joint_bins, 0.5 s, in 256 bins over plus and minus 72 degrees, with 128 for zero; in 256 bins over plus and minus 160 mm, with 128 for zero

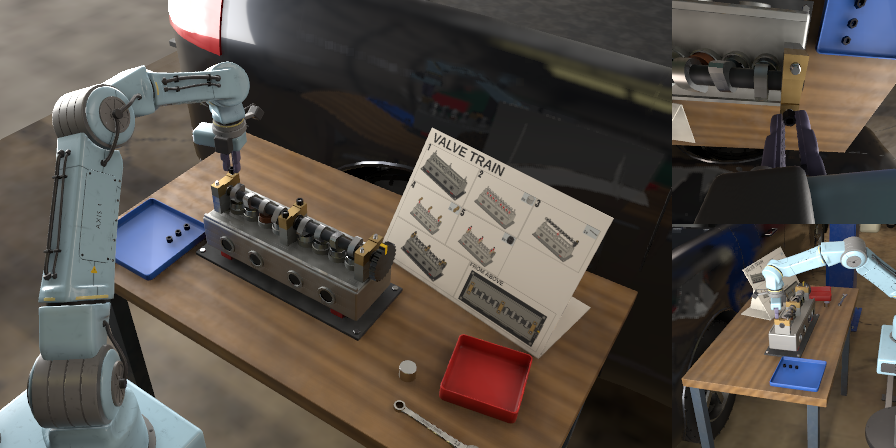R joints -39 44 -36 75 3 81 142, 627 196 196, 1 0 -100, -29 96 0, 12. Torso joints 493. Base. Camera -224 -666 1030, 63 44 -64, 57 -82 0

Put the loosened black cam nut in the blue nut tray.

141 124 153 125 111 124 50 0 128 128 128 128
